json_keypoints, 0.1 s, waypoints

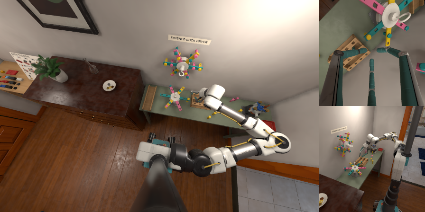R 540 -209 1026, 38 18 -91, 84 35 42, 35, tips 0 -24 200, 21 12 199, -21 12 200. Base. Camera 62 2 1853, 35 8 -93, 21 -98 -1
{"arm": {"points": [494.3, -231.1, 1134.7, 517.2, -219.0, 1014.3, 563.3, -199.8, 1037.7], "thumb": [0.0, -23.8, 199.8], "index": [20.7, 12.2, 199.4], "middle": [-21.0, 12.0, 199.6]}, "base": [0.0, 0.0, 0.000]}

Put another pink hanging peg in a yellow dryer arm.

{"arm": {"points": [485.7, -282.3, 1131.5, 504.0, -274.9, 1010.0, 547.5, -247.4, 1030.9], "index": [21.2, 12.1, 200.1], "middle": [-20.9, 11.8, 199.6]}, "base": [0.0, 0.2, 0.000]}
